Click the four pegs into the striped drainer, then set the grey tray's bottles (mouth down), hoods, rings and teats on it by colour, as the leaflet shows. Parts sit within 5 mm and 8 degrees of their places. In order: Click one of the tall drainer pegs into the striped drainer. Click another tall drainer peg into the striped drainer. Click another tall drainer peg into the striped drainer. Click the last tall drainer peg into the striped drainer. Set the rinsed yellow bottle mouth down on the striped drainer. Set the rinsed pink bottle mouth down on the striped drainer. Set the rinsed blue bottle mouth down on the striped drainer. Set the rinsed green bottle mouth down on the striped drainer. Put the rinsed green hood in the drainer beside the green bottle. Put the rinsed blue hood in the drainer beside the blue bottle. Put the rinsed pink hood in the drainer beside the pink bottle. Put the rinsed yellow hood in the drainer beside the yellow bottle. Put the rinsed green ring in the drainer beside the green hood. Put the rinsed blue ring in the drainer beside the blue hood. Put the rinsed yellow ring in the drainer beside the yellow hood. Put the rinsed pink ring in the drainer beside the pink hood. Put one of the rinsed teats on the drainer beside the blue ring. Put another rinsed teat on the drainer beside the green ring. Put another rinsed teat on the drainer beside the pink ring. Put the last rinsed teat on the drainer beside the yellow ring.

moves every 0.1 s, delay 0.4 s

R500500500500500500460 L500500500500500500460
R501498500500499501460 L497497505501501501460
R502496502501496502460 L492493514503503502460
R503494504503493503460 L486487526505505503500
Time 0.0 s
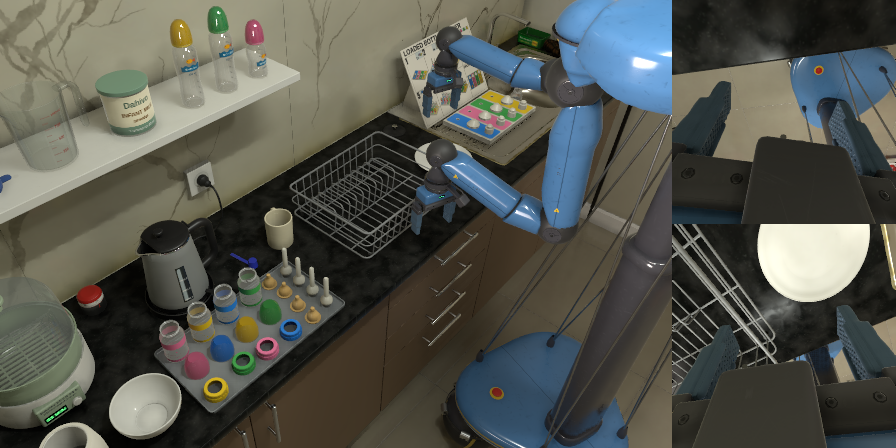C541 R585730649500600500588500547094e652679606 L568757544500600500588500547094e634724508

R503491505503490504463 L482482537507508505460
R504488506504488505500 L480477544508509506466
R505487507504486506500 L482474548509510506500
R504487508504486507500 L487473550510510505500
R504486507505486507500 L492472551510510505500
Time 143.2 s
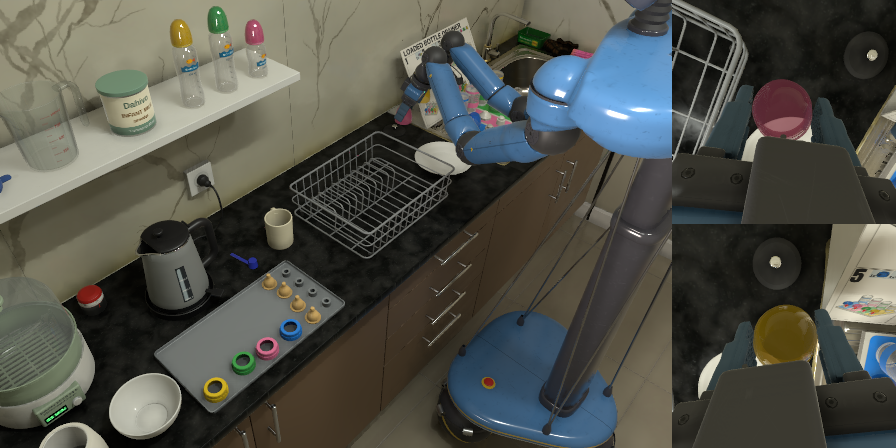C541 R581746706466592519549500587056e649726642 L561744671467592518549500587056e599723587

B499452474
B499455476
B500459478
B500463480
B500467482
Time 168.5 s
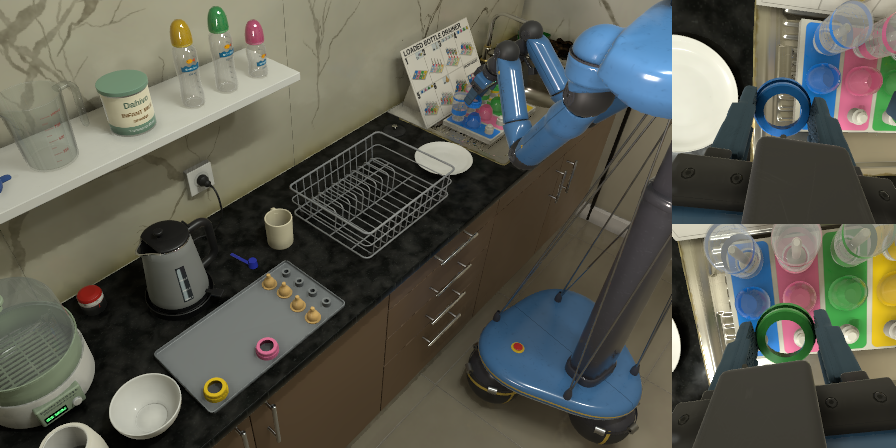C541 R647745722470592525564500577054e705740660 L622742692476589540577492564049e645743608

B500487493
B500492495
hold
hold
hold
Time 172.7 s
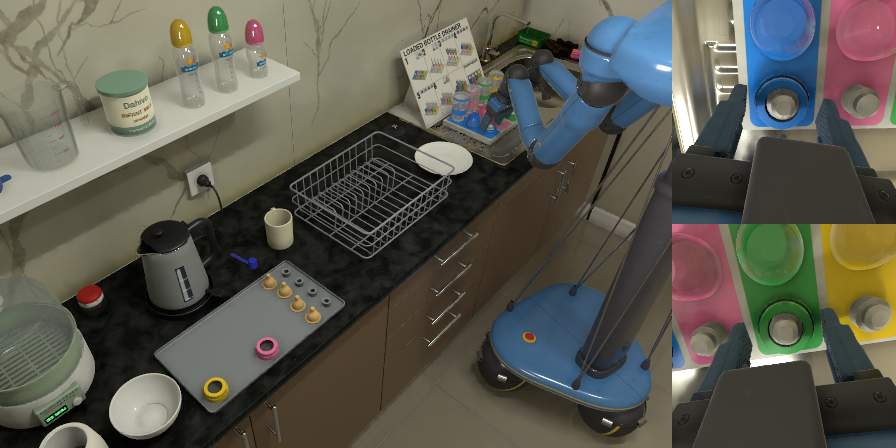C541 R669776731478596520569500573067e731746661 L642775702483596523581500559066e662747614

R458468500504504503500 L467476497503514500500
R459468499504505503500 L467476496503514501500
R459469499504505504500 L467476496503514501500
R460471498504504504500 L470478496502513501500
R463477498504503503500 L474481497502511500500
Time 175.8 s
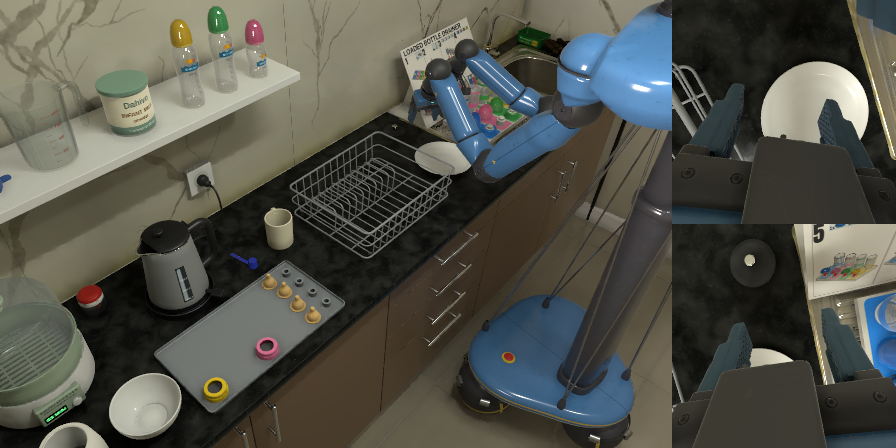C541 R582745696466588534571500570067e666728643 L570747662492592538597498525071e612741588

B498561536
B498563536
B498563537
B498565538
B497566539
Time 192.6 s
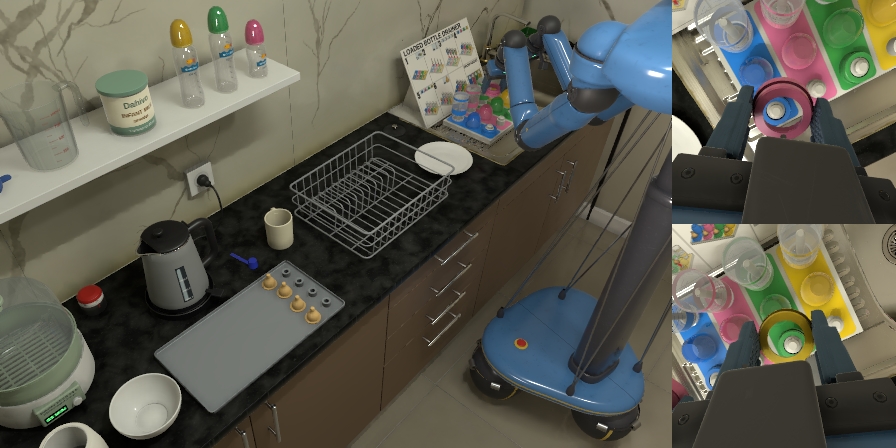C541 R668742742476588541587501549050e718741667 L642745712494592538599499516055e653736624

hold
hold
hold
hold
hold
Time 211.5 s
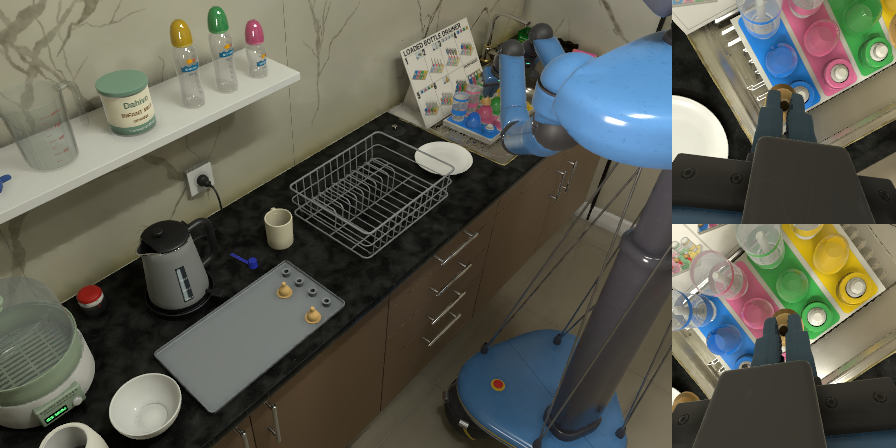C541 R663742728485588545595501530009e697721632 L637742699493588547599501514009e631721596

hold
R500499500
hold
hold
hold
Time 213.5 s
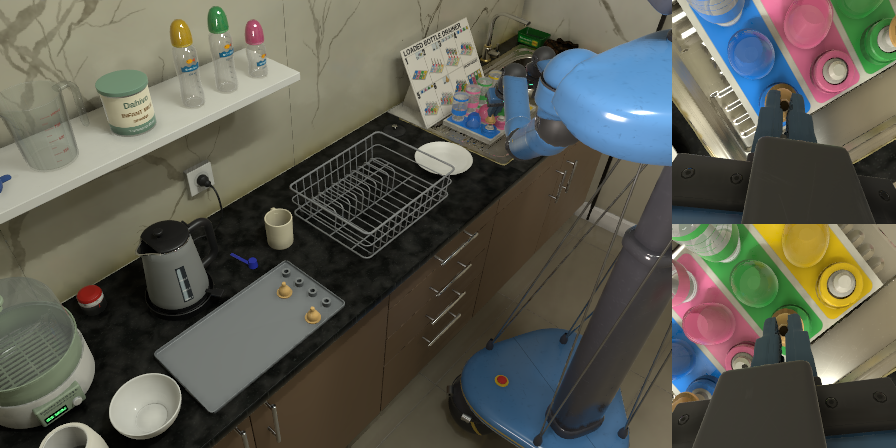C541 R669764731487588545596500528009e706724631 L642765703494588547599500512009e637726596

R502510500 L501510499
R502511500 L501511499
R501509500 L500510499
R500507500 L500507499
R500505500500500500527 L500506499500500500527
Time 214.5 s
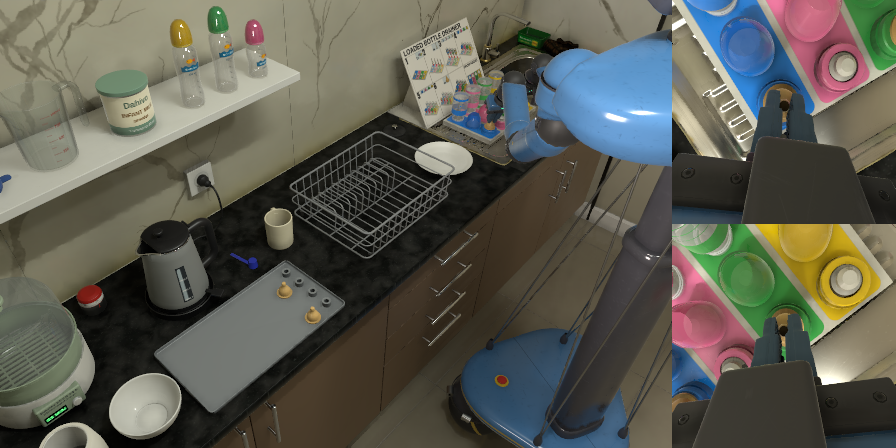C541 R670771731486588545596500529009e706725630 L642770702494588548599500512009e637728595

hold
L500500500
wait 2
R501493496 L501491495
R501486492 L501482490500501500500
R497479486500496500500 L497477485500507501500
R491474481500491500500 L491475482500514501500
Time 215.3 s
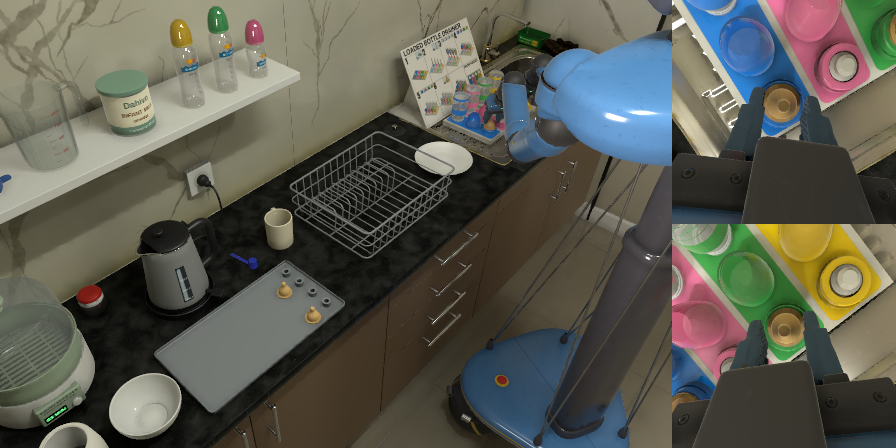C541 R670771731486588545596500529036e706725630 L642771702494588548599500512036e637728595

R479474478500488500500 L484477480500517501500
R468479477500486500500 L478480479500518502500
R463481476500485500500 L475482479499519502500
R463482476500485500500 L475483479499519502500
R463482476500485500500 L475482479499519502500
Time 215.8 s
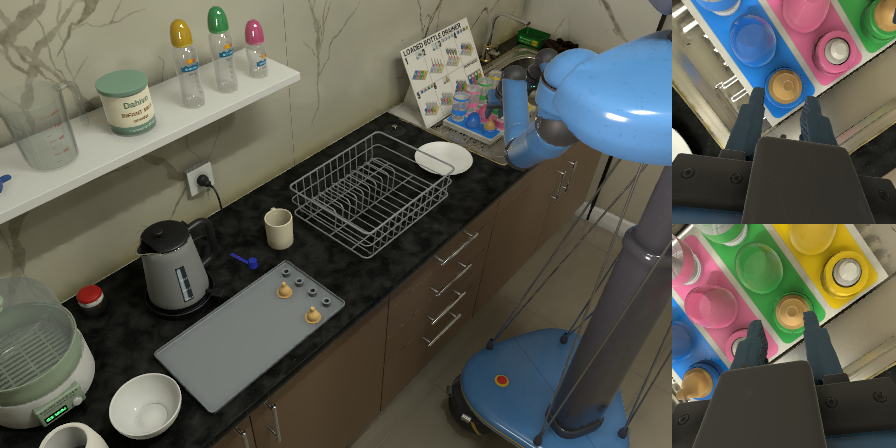C541 R669762726483588545594500535036e707729627 L641761696498588548600501501036e635732591

R463482476500485500500 L475482479499519502500
R464482476500485500500 L475483478500519502500
R464483476500485500500 L475484478500519502500
R465488477500486500500 L475488479499518502500
R469494479499487500500 L476493481499516502500
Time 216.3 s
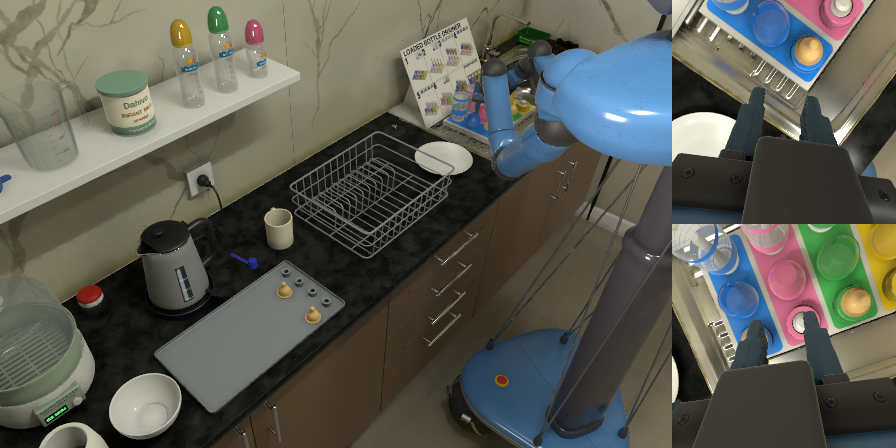C541 R650751713472588539580500560036e700729624 L628751685512588546594505467036e626736587

R480503486499490500500 L483502487500513501500
R491510493500494500500 L492509493500509501500
R497509497500497501500 L498508497499505500500
hold
hold
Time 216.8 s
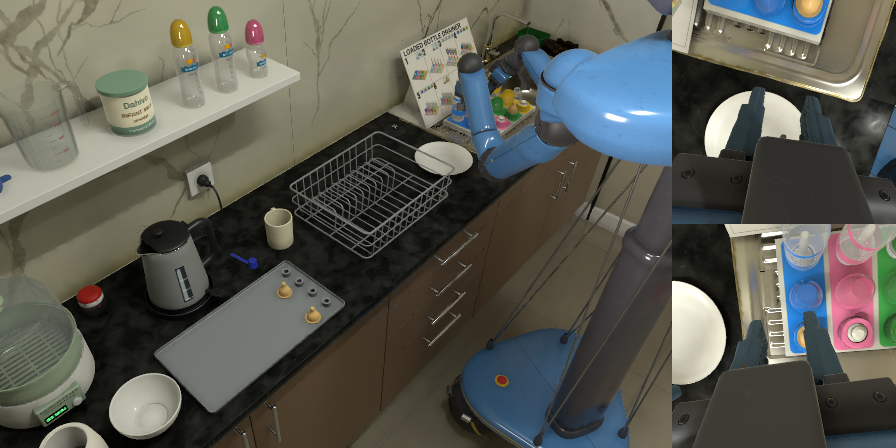C541 R630744700463588529561500579036e693726622 L615744673523589539577508437036e616736585

hold
L500500500
B500502504
B500505513
B500509522
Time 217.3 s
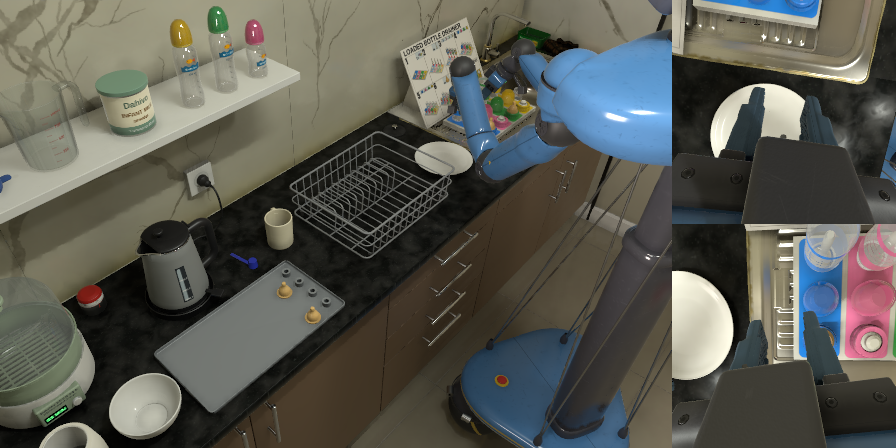C541 R628747698461588527557500582036e692727622 L613747671527589537571508430036e615737584

B499513530
B499517539
B499520547
B498523555
B498526561
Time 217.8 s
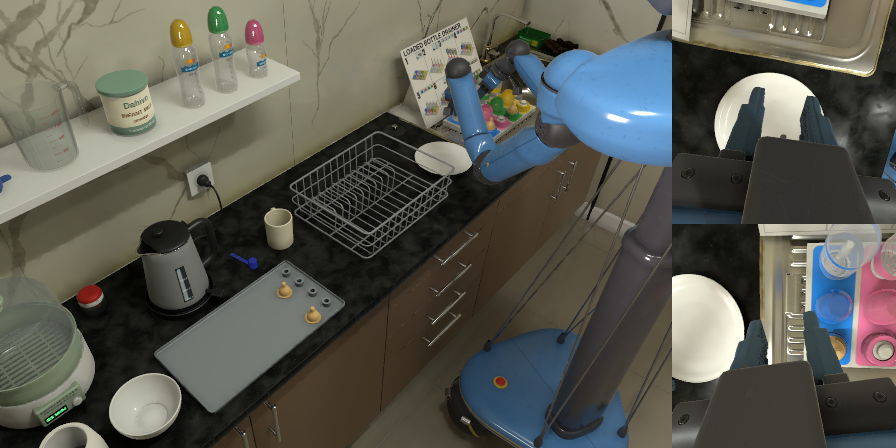C541 R621747696459588525554500584036e687727621 L607747668525589538574508433036e611737581

B498528567
B498530572
B497531575
B497533578
B496533580
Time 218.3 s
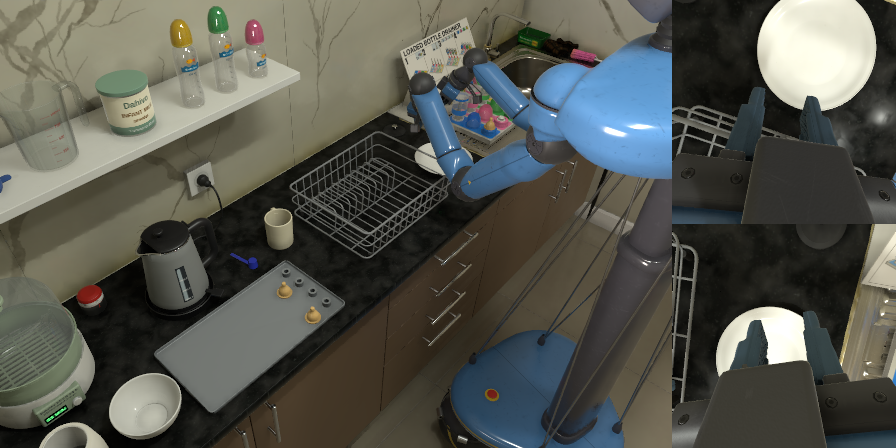C541 R580747675455588517537500593036e659727614 L571747645518589542585507448036e592737560

B497534581
B497533580
B497533578
B497532576
B497531573
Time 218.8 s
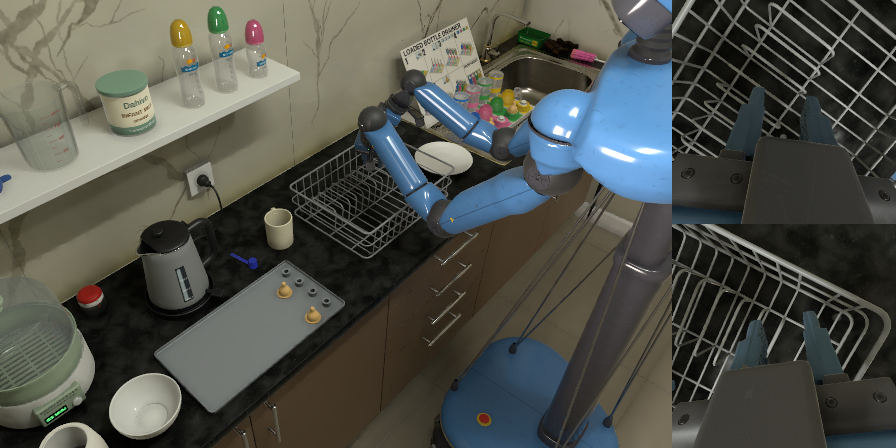C541 R526748629452588504509500600036e621727594 L526747598505589545596507475036e571737523

B497528569
B498526563
B499523556
B499521549
B499517542
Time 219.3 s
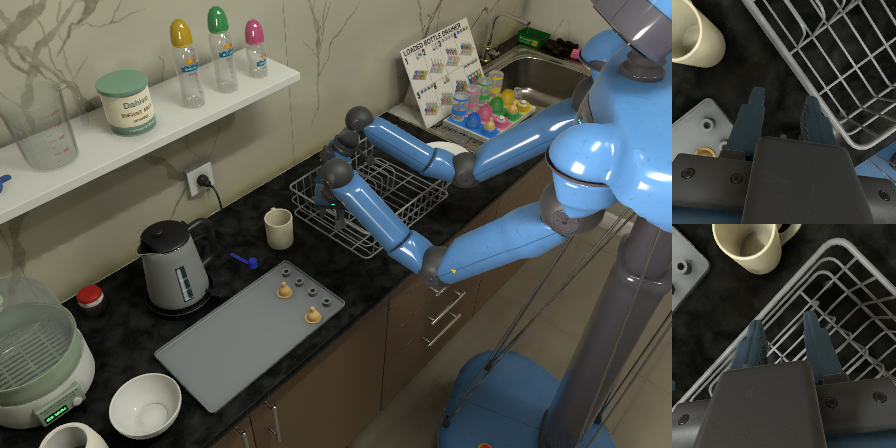C541 R488748569453588490479500598036e589727563 L497747539492589545600507504036e562737481

B499514534
B500510525
B500507516
hold
hold
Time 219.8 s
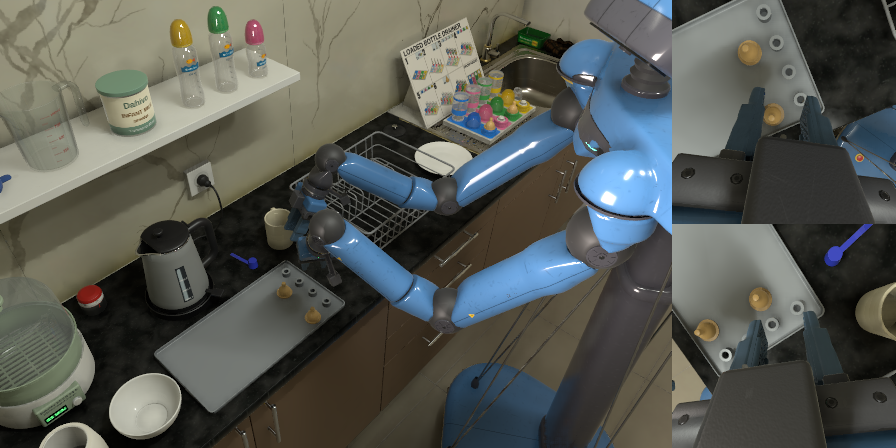C541 R473747522456588481460500591036e573727536 L488747495483589542597507524036e564737451

hold
hold
hold
hold
R501506500 L501507499500500499500
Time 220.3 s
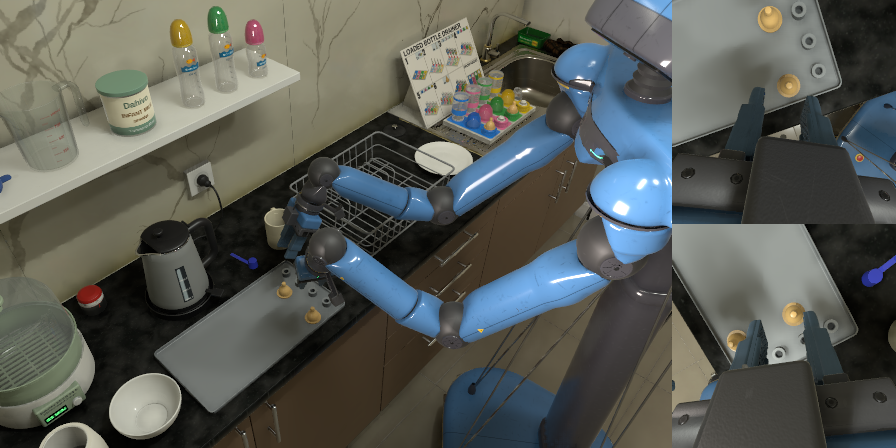C541 R471747509457588479455500589036e569727529 L487747483480589541595507529036e565737443

R503515503 L502515499499500498500
R504524505 L502524499499500497500
R505531505 L502531499498500497500
R503535503 L502536500498500496500
R500534501 L501534502499500496500
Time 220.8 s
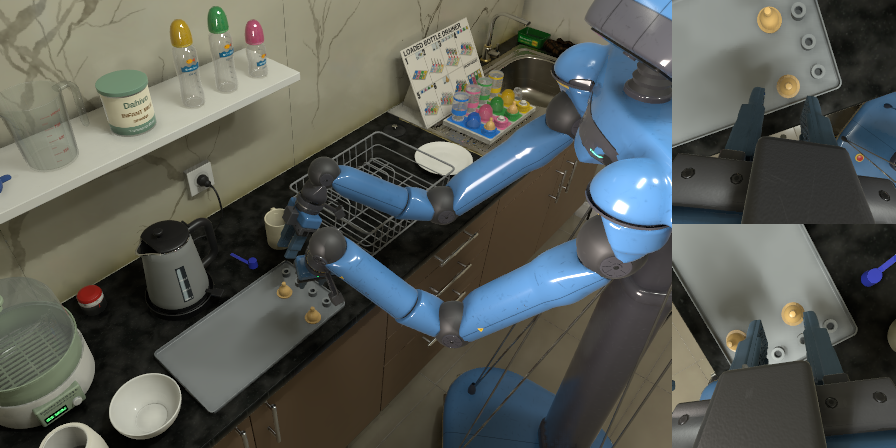C541 R471748509457588478455500589036e570727529 L488748483481589541595507529036e565737443

R497526499 L500526503499500497500
R496518499 L500518504
R497508499 L500509503499500499500
hold
hold
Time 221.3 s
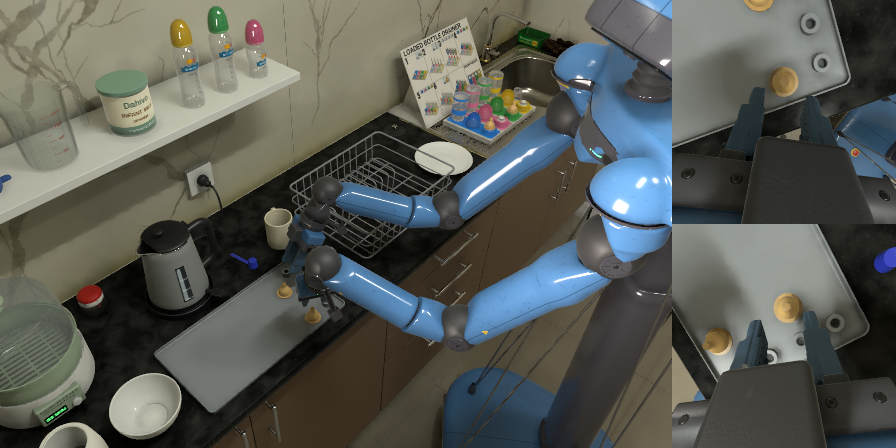C541 R473765511457588478455500589036e575732531 L488765484487591539596501529036e568739443

hold
hold
hold
R497508499 L500507503
R494515497 L499515507
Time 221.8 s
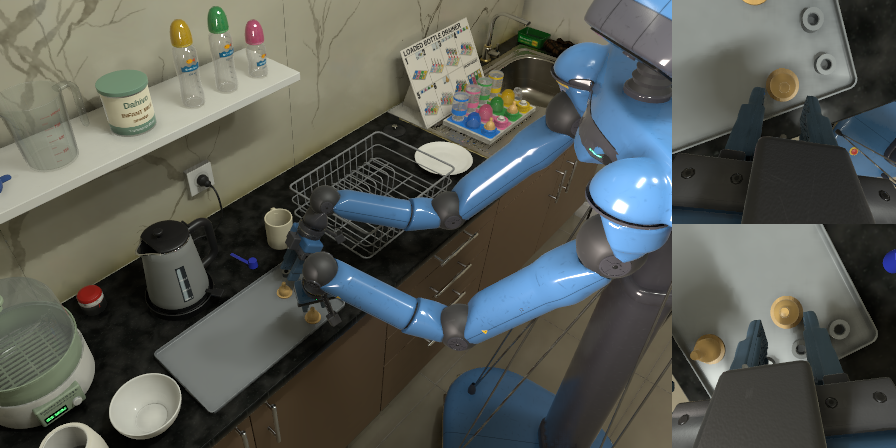C541 R471770511457588478455500589036e575732530 L488770485489592537596500529036e569739443

R492517496 L498518508
R492515496 L498516507
R494511497 L499512505
R497507498 L500508503
R499503499
hold
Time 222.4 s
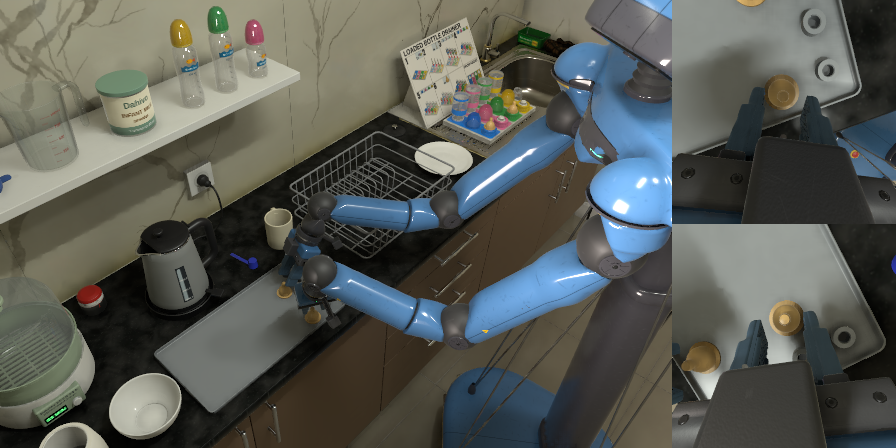C541 R469775510458588478455500589036e573731530 L488775487489592537596499529036e569739444

hold
R500499500500500500471 L500500500500500500472
hold
hold
hold
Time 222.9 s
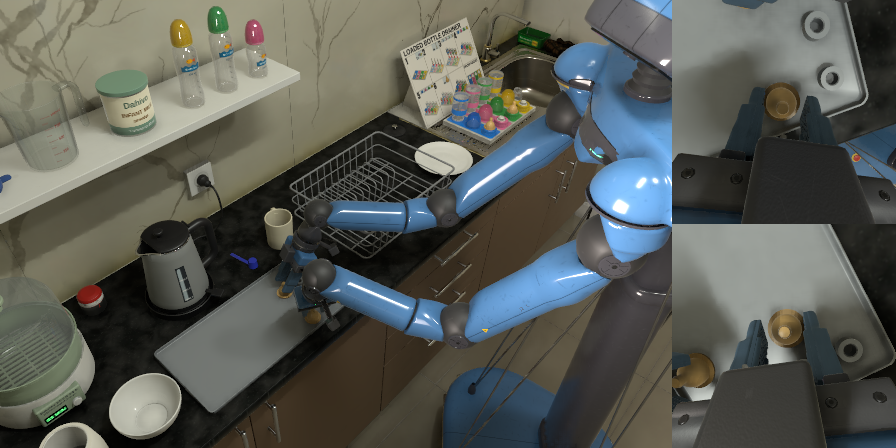C541 R467779509457588478455500589036e572729530 L487779488489592537596500529036e569740445

hold
hold
hold
hold
R500492500500501500500 L500491500500499500500
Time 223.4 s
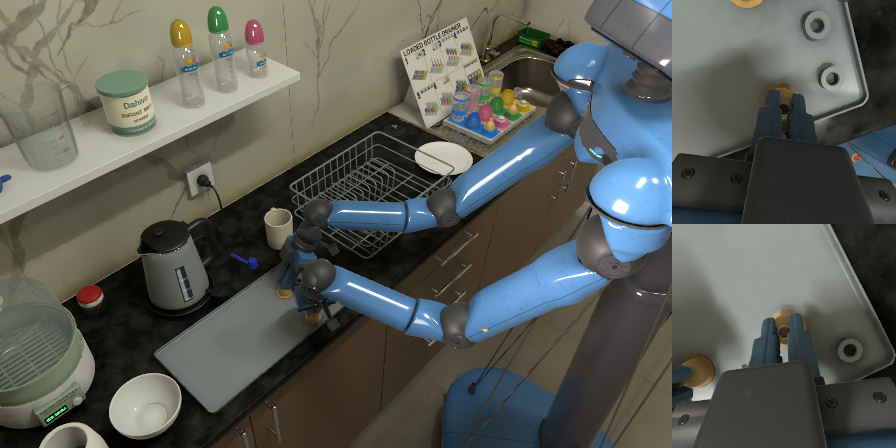C541 R467779509457588478455500589011e572729530 L487779488489592537596500529010e569740445

R500483501500502500500 L500482501500497500500
R500475509500506500500 L498474506500491501500
R500470519500510500500 L496471512500486500500
R499469530500513500500 L495470519500484500500
R499471538500515500500 L493471524500483500500
R499472540500515500500 L493472526500482500500
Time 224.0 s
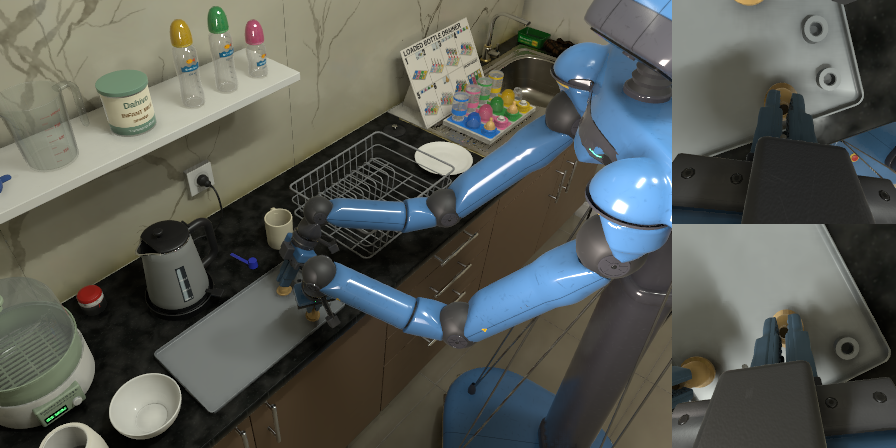C541 R467775509457588479456500590009e572729529 L487775489488592537595500531009e569739445

R499472540500514500500 L493472526500482500500
R499472540500514500500 L493473526500482500500
R499472540500515499500 L493473525500482500500
R500472539500515499500 L493472525500482500500
R500472540501515500500 L493473525500482500500
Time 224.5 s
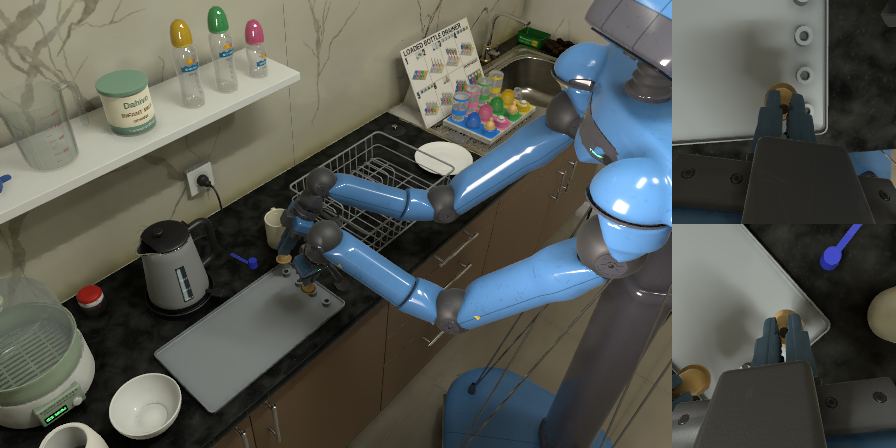C541 R467759526453588490479500598009e571729534 L484759499477592532581500558009e566735452

R500477539501514500500 L493476526500483500500
R499483535500512500500 L494481525500484500500
R500496524500509500500 L496494517500488500500
R500507513500506500500 L498506508500492500500
R500508504 L499507502
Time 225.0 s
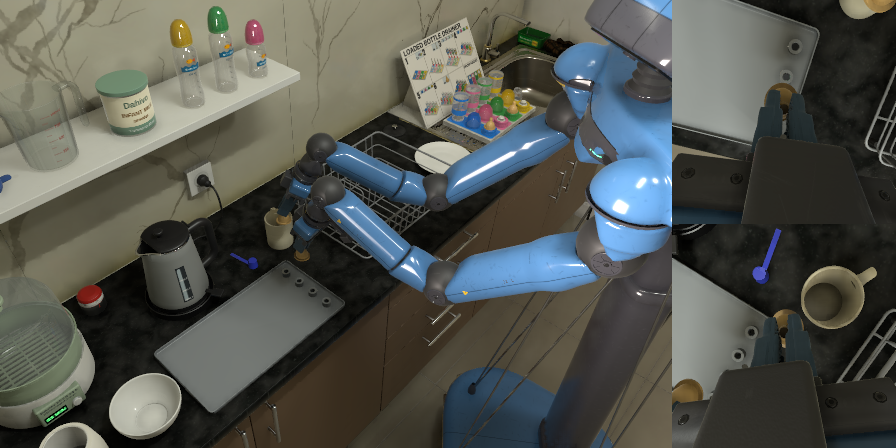C541 R466744548453588503507500600009e567724541 L480745513468592522557500582009e561725464

R500502500501501500500
hold
L501500500
L501500500500499501500
hold
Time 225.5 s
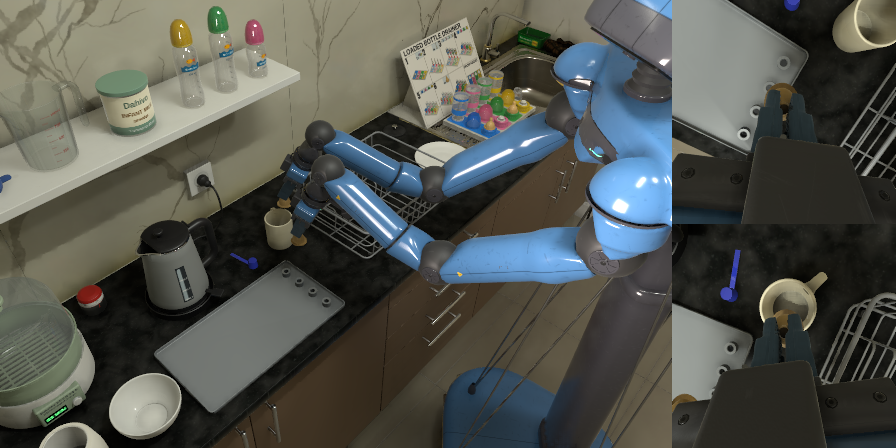C541 R466742559454588510522500598009e566722545 L478742521465592515539500592009e560719471

L500499500500500500500 B500498498
L500499500 B500495492
B500489483
R501500502499500500500 B499483473
B499478465
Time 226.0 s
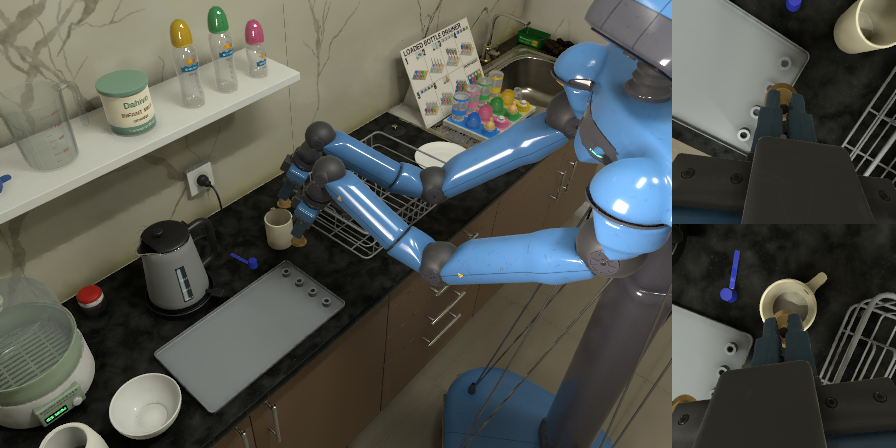C541 R466742559454588511522500598009e566723544 L478742521464592515539500592009e560720471

B499473457
B499468449
R501500501 B498464442
B497461436
B496457430
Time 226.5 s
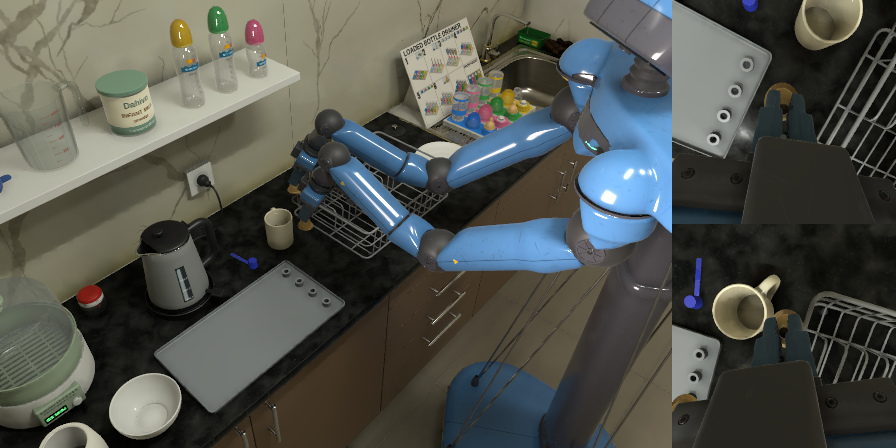C541 R474742579455588514530500596009e573722557 L483742540466592518546500589009e561719485

B496454426
B496452423
B496451420
B496451419
R501498499 B496451420
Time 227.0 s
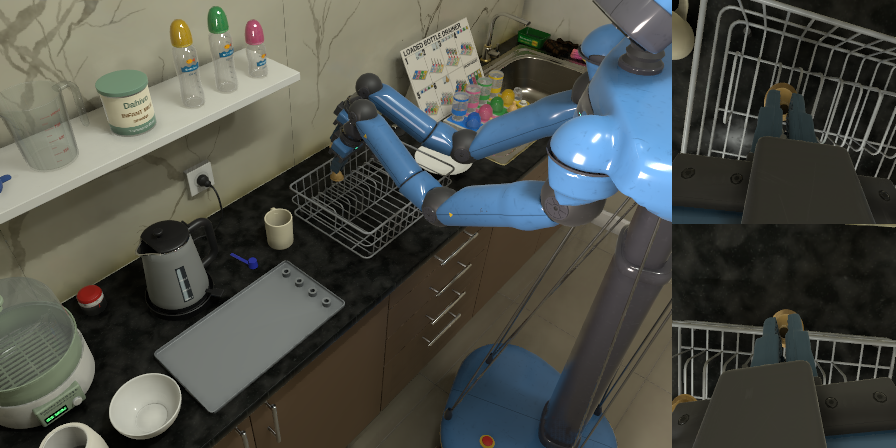C541 R506743636459588524550500586009e598723592 L506742596471592525565500576009e570719524

B496451421
B496452422
B496454426
B497457430
B497460435
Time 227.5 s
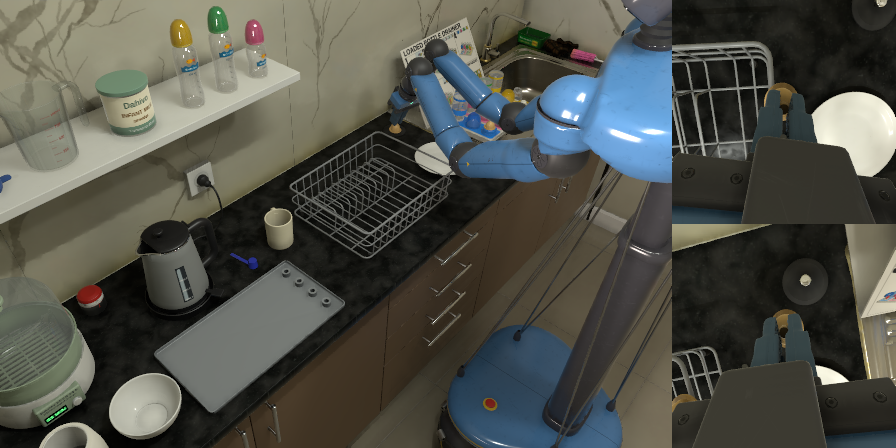C541 R568743698468588535574500567009e642722628 L556742660479592533585500553009e595719571

B498464442
B498468448
B499473455
B499478463
B500483472
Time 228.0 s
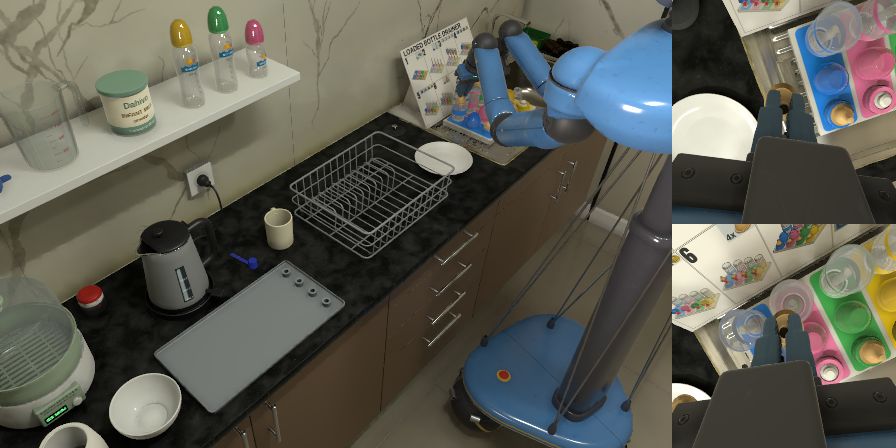C541 R639743735479588542590501545009e690722648 L617742702489592537596500528009e629719606

B500489482
B500494491
hold
hold
hold
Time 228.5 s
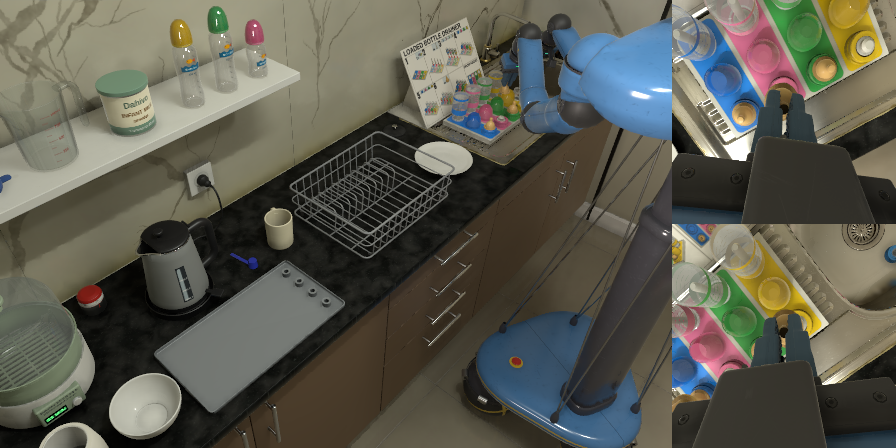C541 R683742747485588545595501530009e720722653 L656742718495592538599501512009e653719621

hold
hold
R500506499 L500506499
R497514498 L497514498
R495524497 L495524497
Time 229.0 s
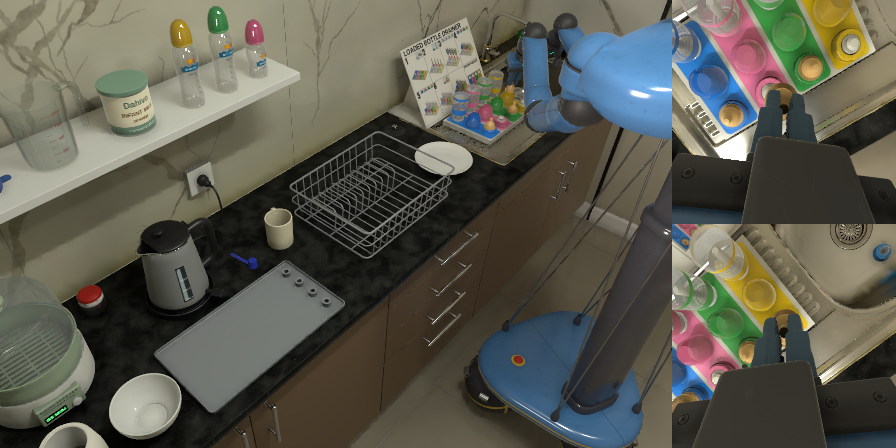C541 R687742747487588545596500528009e723722653 L659742719496592539599500511009e655719623

R494532497 L494531497500499500500
R495536497500499500500 L495535497
R496533498 L497533497
R498527498 L499527498
R499518499 L499518499
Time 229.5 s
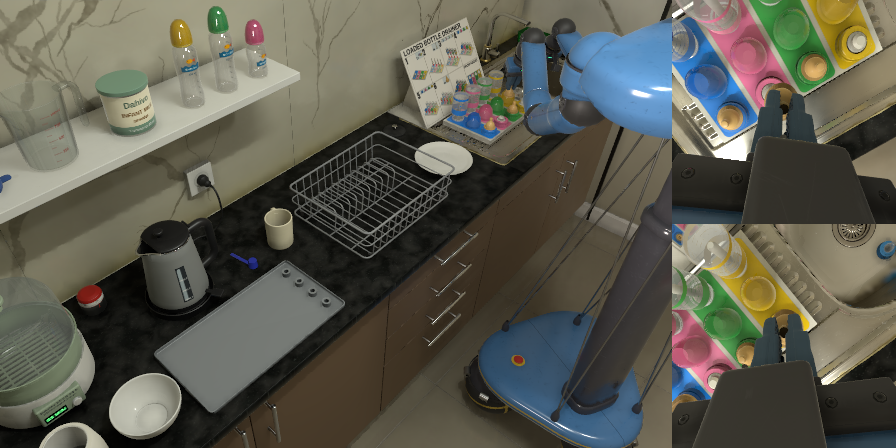C541 R686748747486588545596500528009e723724651 L658748718496592538599500511009e655722621

R499509499 L499508499
L500502499
hold
hold
R500505500 L500505500
